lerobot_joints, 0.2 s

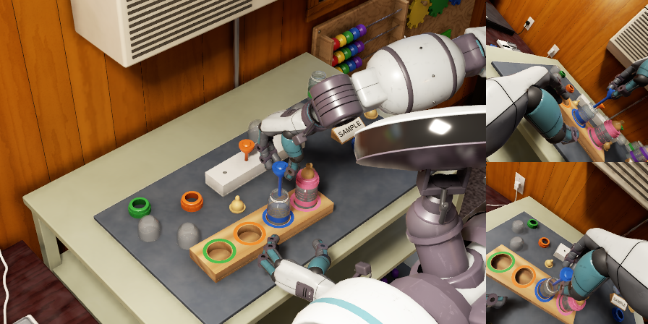R joints 133 62 -106 132 55 -71 76, 634 -195 198, 0 0 -100, 100 3 0, 31, tips 21 30 153, 30 81 155, 6 82 154. L joints 50 23 -78 130 -52 -85 151, 512 -131 92, 70 -68 -23, -69 -72 0, 69, tips 21 -13 153, 30 -102 155, 6 -102 155. Torso joints 388. Base. Camera -217 691 1269, 56 -51 -66, -67 -74 1
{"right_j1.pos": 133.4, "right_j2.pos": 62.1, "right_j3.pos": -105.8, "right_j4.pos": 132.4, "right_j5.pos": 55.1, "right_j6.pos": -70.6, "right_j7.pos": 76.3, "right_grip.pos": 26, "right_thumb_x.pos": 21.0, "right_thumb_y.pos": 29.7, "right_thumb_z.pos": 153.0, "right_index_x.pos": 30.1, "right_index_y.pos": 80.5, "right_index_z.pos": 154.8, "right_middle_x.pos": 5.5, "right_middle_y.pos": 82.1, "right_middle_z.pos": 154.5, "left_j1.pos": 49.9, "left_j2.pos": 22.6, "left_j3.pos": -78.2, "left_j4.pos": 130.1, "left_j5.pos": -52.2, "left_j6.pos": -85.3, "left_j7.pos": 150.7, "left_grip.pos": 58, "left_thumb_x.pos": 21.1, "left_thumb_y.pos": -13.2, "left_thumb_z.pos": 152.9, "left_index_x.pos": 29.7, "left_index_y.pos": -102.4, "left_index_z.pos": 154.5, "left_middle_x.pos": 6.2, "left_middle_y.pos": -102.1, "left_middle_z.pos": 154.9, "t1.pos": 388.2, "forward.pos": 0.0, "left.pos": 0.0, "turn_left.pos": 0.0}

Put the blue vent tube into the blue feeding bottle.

{"right_j1.pos": 129.9, "right_j2.pos": 61.5, "right_j3.pos": -108.3, "right_j4.pos": 132.0, "right_j5.pos": 49.4, "right_j6.pos": -68.4, "right_j7.pos": 78.9, "right_grip.pos": 14, "right_thumb_x.pos": 21.3, "right_thumb_y.pos": 35.2, "right_thumb_z.pos": 152.3, "right_index_x.pos": 29.9, "right_index_y.pos": 76.1, "right_index_z.pos": 153.8, "right_middle_x.pos": 5.6, "right_middle_y.pos": 81.1, "right_middle_z.pos": 153.8, "left_j1.pos": 49.9, "left_j2.pos": 22.6, "left_j3.pos": -78.2, "left_j4.pos": 130.2, "left_j5.pos": -52.2, "left_j6.pos": -85.3, "left_j7.pos": 150.7, "left_grip.pos": 58, "left_thumb_x.pos": 21.2, "left_thumb_y.pos": -13.2, "left_thumb_z.pos": 152.8, "left_index_x.pos": 29.7, "left_index_y.pos": -102.1, "left_index_z.pos": 154.9, "left_middle_x.pos": 6.3, "left_middle_y.pos": -102.5, "left_middle_z.pos": 155.0, "t1.pos": 388.0, "forward.pos": 0.1, "left.pos": 0.1, "turn_left.pos": 0.0}
